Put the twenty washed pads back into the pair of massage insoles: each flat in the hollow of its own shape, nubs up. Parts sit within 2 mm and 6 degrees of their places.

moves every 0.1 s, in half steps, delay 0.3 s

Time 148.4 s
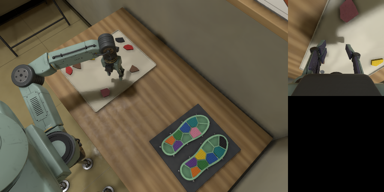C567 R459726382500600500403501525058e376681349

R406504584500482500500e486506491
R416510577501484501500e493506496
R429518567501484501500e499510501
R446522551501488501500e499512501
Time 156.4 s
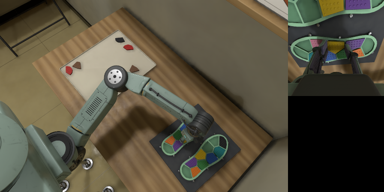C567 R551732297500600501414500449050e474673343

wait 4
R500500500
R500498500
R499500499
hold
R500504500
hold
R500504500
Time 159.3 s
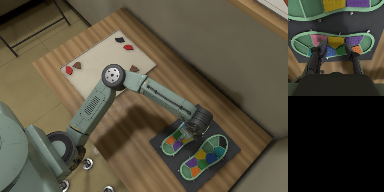C567 R549728300500600500418500443056e472672344

R427500617499426501500e399510543
R427500617500428500500e398496530
R427500617501428501500e402492521
R427500617500428503500e408490512
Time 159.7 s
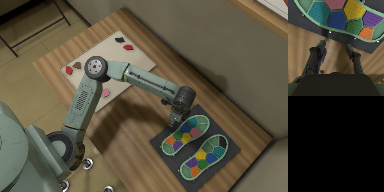C567 R534726325500600500459500409060e449672355

R427500620500426503500e411490507
R427500617501426501500e418492502
R427500617501426501500e425494498
R427500617500428500500e434494495
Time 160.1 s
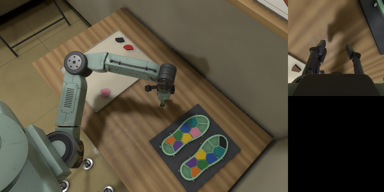C567 R519726349500600500512500401060e429670359

R429500616500428500500e443496494
R429502616501428501500e452496494
R433508608501432501500e465500496
R440512596501440501500e475502497
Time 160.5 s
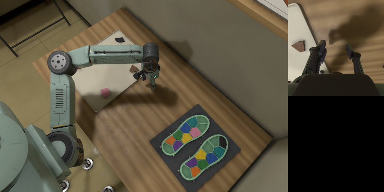C567 R503726374500600499561499421060e414669358

R453518577501454501500e482508498
R467520555503466500500e487510501
R481516530503482500500e494508503
R491510514500492500500e497502500
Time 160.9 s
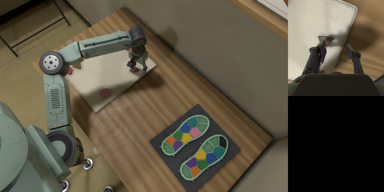C567 R492728393500600499587500451060e409670358

R499504504500498500500
hold
hold
hold
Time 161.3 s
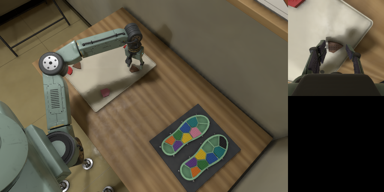C567 R488731399500600499593500462060e407671358

hold
R500508500
R500516500
R499522501
R500520500
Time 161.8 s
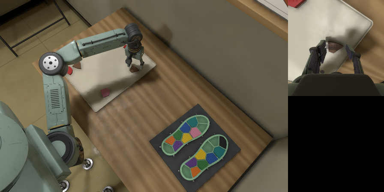C567 R488731398500600500592500462060e407671358

R500514500
hold
R500502500
R499500499500500500484
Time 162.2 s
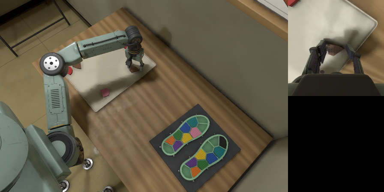C567 R488736399500600500592500462060e407673358

hold
R500500500
hold
hold
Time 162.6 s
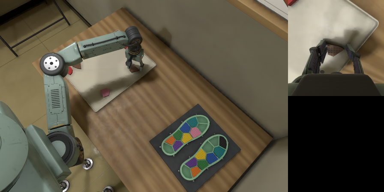C567 R488736398500600500592500462055e407674358

hold
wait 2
R500492500
R501480499
R507462493500498500500
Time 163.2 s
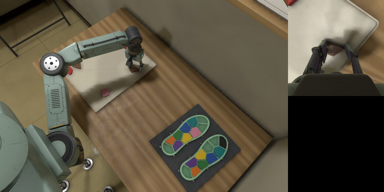C567 R488736398500600500592500462052e407674359

R518452482500494500500
R541458456500488500500e524492502
R565472433500480500500e537498506
R584488411500474500500e552492505
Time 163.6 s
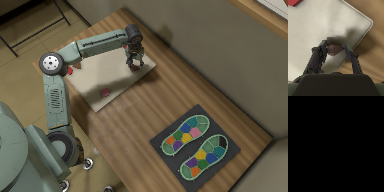C567 R490729397500600500593500464052e408671358

R591496404500470500500e564488502
R597500399500470500500e574510506
R594500402500470500500e576512503
R595502400499470499500e583500496
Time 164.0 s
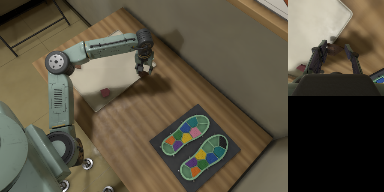C567 R506725380500600500598500481052e418669358

R594500402499470499500e588486486
R594500402499470499500
R595500403500468500500e598514482
R594500402500468500500e599520478
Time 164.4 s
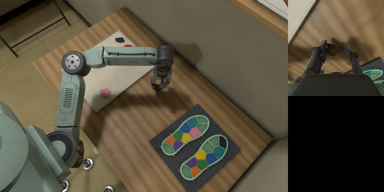C567 R523725361499600500600501500052e431670358

R594500402500470497500e599508467
R594500402500470497500e599498455
R594500402501470499500e598496445
R594500402501470499500e598500437
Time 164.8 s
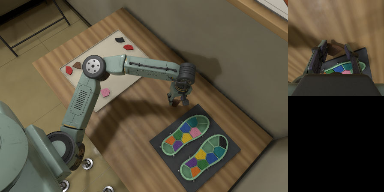C567 R543726341499600500597501523052e452671354

R593500403501470499500e597504430
R591500407500472497500e591506424
R584502414500474497500e581508423
R573504425500478497500e568512427
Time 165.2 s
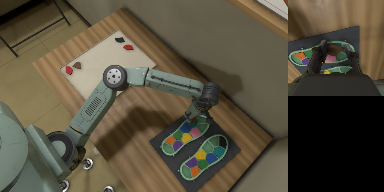C567 R565725317499600500589501546052e479671339

R558510440501482499500e551510435
R544514456500486497500e538514454
R531516472500490497500e526514469
R517512486499494499500
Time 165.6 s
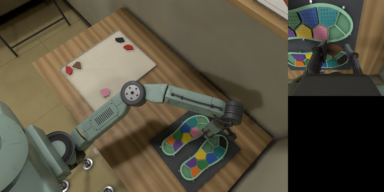C567 R581726301499600500580501560052e494674323

R509508494
hold
R500500500
hold
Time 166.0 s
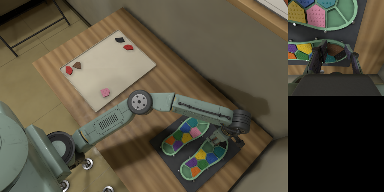C567 R585729297500600500577501564052e498676318

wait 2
R500506500
R500510497
R500514497
R499516499
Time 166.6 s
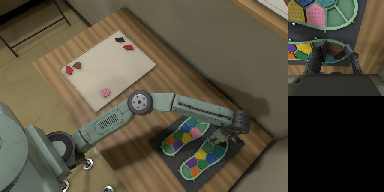C567 R585729297500600500577500564052e498676318

R499514501
R500512500
R500506500
R500504500
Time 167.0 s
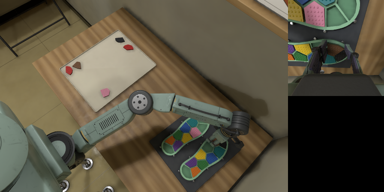C567 R585732296500600500577500564052e498678319

hold
R500502500
hold
hold
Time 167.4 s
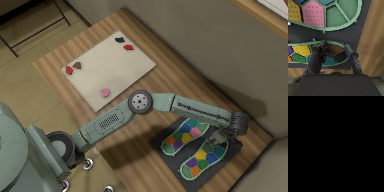C567 R585733296500600500577500564052e498678319

R500502500500500500510
R500502500500500500506
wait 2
R500496500
R500490500
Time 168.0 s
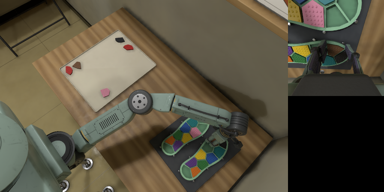C567 R585733296500600500577500564058e498678319

R500476500
R500462500
R500458500
R500470500
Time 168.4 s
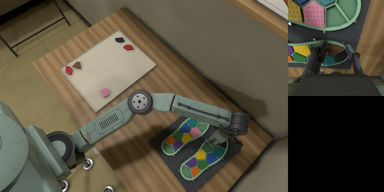C567 R585731296500600500577500564058e498677319

R500484500
R500494500
hold
hold
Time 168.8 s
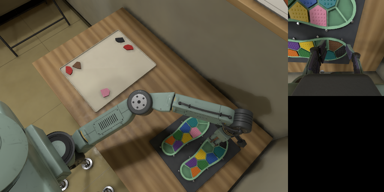C567 R585725296500600500577500564058e498675317

B500503500
B500510500
B501519500
B501528500
B501532500
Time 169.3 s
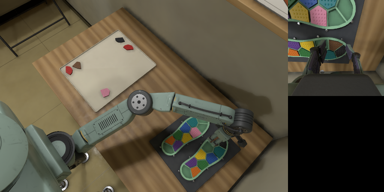C567 R585725297500600500577500564058e497675318

B502532500
B502528500
B501521500
B500510500
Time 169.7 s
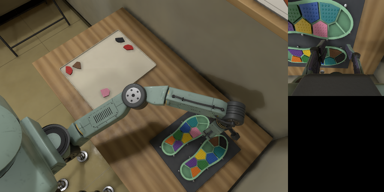C567 R578725304500600500577500564058e491675325

hold
hold
hold
hold
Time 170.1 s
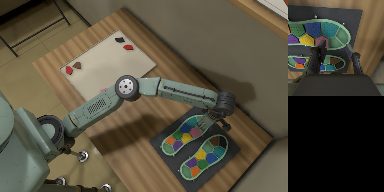C567 R572724312500600499577500564058e485675333

hold
hold
R500502500
R499504501
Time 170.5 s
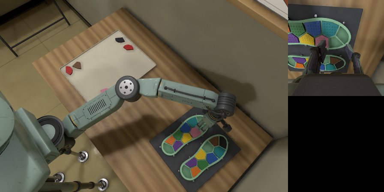C567 R573724311500600500577500564058e486675332

R494508508500498500500
R484508521500496500500
R463508548500490500500
R442504575500484500483e440488576
R426502596500480500500e422484586
